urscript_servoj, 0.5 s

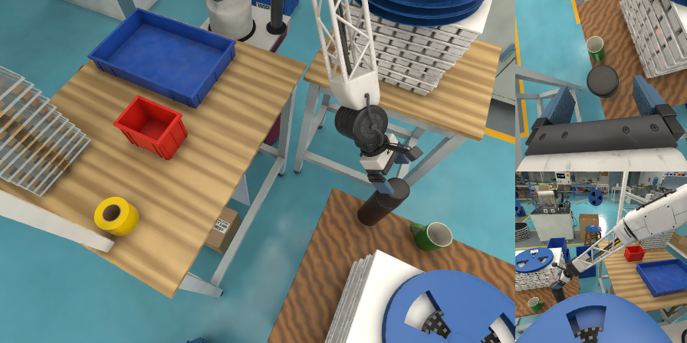R joints -53 15 34 90 -84 -21 -117, 527 796 864, 10 72 -68, 99 -13 0, 94. Camera 967 639 1555, -38 -22 -90, -45 89 -3
servoj([-0.9336, 0.2620, 0.5992, 1.5667, -1.4729, -0.3605, -2.0401])
rq_move(1)

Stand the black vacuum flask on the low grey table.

servoj([-0.9038, 0.1913, 0.5369, 1.6723, -1.5779, -0.3801, -1.9527])
